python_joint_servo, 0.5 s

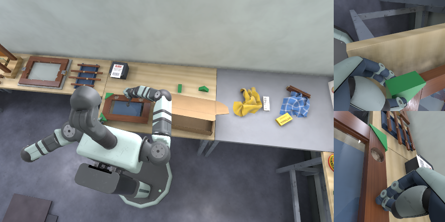R joints 89 -9 52 74 17 6 -67, 465 167 69, 1 3 -100, 44 90 3, 0, tips 12 41 102, 19 36 103, 3 37 103, -9 36 47. L joints 112 130 14 117 13 -9 25, 260 301 47, 80 -59 -1, 0 -2 100, 22, tips 13 -20 104, 20 -55 105, 5 -55 105, -9 -36 47. Torso joints 778. Base. Camera -86 -335 1397, 36 14 -92, 28 -96 -4
right.servo_j([1.556, -0.153, 0.900, 1.284, 0.296, 0.097, -1.170])
right.gripper.move(0.000)
right.move_thumb(0.012, 0.041, 0.102)
right.move_index(0.019, 0.036, 0.103)
right.move_middle(0.003, 0.037, 0.103)
right.move_ring(-0.009, 0.036, 0.047)
left.servo_j([1.963, 2.275, 0.242, 2.049, 0.222, -0.161, 0.444])
left.gripper.move(0.022)
left.move_thumb(0.013, -0.020, 0.104)
left.move_index(0.020, -0.055, 0.105)
left.move_middle(0.005, -0.055, 0.105)
left.move_ring(-0.009, -0.036, 0.047)
torso.move(0.778)
base.move(0.000, 0.000, 0.000)

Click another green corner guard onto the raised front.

right.servo_j([1.530, -0.163, 0.882, 1.259, 0.295, 0.091, -1.181])
right.move_thumb(0.015, 0.055, 0.095)
right.move_index(0.017, 0.032, 0.101)
right.move_middle(0.004, 0.032, 0.100)
left.servo_j([1.996, 2.268, 0.223, 2.055, 0.226, -0.133, 0.455])
left.gripper.move(0.007)
left.move_thumb(0.015, -0.044, 0.097)
left.move_index(0.018, -0.043, 0.102)
left.move_middle(0.005, -0.044, 0.101)
torso.move(0.777)
